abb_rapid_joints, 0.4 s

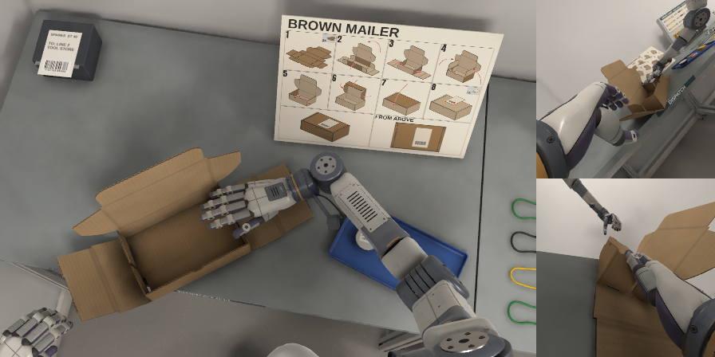R joints 22 15 -29 60 104 -74 -97, 469 -24 4, -10 63 -77, 3 77 63, 29, tips 56 104 74, 26 144 97, 4 153 102, -18 145 98, -40 122 85. L joints -36 39 27 99 129 -69 -98, 332 357 121, 37 -55 -75, -41 62 -66, 57, tips 15 -10 124, 21 -83 126, 4 -82 126, -12 -83 122, -27 -85 109. Torso joints 841. Camera 129 4 1245, 32 -9 -94, -29 -96 -1
T_ROB_R: MoveAbsJ [21.5,15.2,-28.8,60.0,104.2,-74.3,-97.1], vmax, fine, tool0;
T_ROB_R: g_MoveTo 29.2;
T_ROB_R: Set_thumb [55.7,104.0,74.3];
T_ROB_R: Set_index [26.5,143.5,96.5];
T_ROB_R: Set_middle [4.2,152.9,102.3];
T_ROB_R: Set_ring [-18.0,144.9,97.6];
T_ROB_R: Set_little [-40.0,122.5,85.4];
T_ROB_L: MoveAbsJ [-36.2,39.2,26.6,99.4,129.3,-68.7,-98.1], vmax, fine, tool0;
T_ROB_L: g_MoveTo 57.3;
T_ROB_L: Set_thumb [14.9,-10.5,124.3];
T_ROB_L: Set_index [21.1,-83.1,125.7];
T_ROB_L: Set_middle [4.1,-82.4,125.6];
T_ROB_L: Set_ring [-12.4,-83.5,121.7];
T_ROB_L: Set_little [-27.3,-85.1,109.2];
Set_torso [840.8];

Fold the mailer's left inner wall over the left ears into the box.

T_ROB_R: MoveAbsJ [21.4,15.1,-29.0,59.3,103.8,-74.2,-97.5], vmax, fine, tool0;
T_ROB_R: g_MoveTo 32.3;
T_ROB_R: Set_thumb [58.7,101.1,77.2];
T_ROB_R: Set_index [27.1,143.4,97.3];
T_ROB_R: Set_middle [4.2,153.0,102.2];
T_ROB_R: Set_ring [-17.6,144.8,98.0];
T_ROB_R: Set_little [-40.0,120.5,88.4];
T_ROB_L: MoveAbsJ [-24.9,40.4,21.3,84.8,132.6,-74.3,-102.6], vmax, fine, tool0;
T_ROB_L: Set_thumb [15.0,-10.5,124.3];
T_ROB_L: Set_index [21.0,-83.3,125.6];
T_ROB_L: Set_little [-27.4,-85.2,109.1];
